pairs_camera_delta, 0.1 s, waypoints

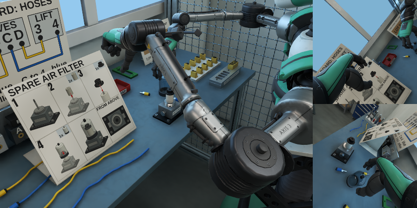R 38 -130 1123, 0 82 57, -68 42 -60, 70, tips 15 4 125, 24 89 126, 7 89 126, -10 40 66, -21 39 60. L -107 -126 782, -30 59 75, 39 79 -46, 50, tips 15 -14 125, 23 -79 126, 6 -79 125, -10 -40 66, -21 -39 59. Base. Camera 627, -1 -83 -56

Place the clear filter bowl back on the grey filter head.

R: position x=+2 y=+23 z=+14 rotation rx=+0.4 ry=+0.2 rz=+0.2 grip=-22 thumb thumb_x=+0 thumb_y=+12 thumb_z=+0 index index_x=+0 index_y=-11 index_z=+0 middle middle_x=+0 middle_y=-14 middle_z=+0 ring ring_x=+0 ring_y=+0 ring_z=-1 little little_x=+0 little_y=+0 little_z=+0 | L: position x=+0 y=+0 z=+0 rotation rx=+0.0 ry=+0.1 rz=-0.1 grip=-1 thumb thumb_x=-1 thumb_y=+0 thumb_z=+0 index index_x=+0 index_y=+1 index_z=+0 middle middle_x=+0 middle_y=+1 middle_z=+0 ring ring_x=+0 ring_y=+0 ring_z=+0 little little_x=+0 little_y=+0 little_z=+0 | base forward=+0 left=+0 turn_left=+0.0
